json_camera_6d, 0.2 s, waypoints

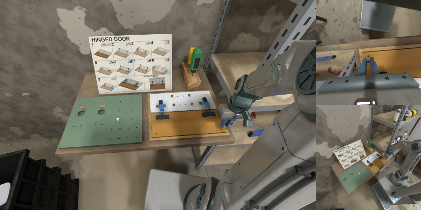R 293 85 632, 0 64 77, -100 6 -5, 10. Base. Camera 587, 0 -64 -77
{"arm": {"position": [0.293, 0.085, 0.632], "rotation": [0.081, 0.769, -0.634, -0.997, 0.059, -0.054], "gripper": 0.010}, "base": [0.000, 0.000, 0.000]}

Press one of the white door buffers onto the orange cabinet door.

{"arm": {"position": [0.292, 0.085, 0.631], "rotation": [0.080, 0.769, -0.634, -0.997, 0.059, -0.055], "gripper": 0.000}, "base": [0.000, 0.000, 0.000]}
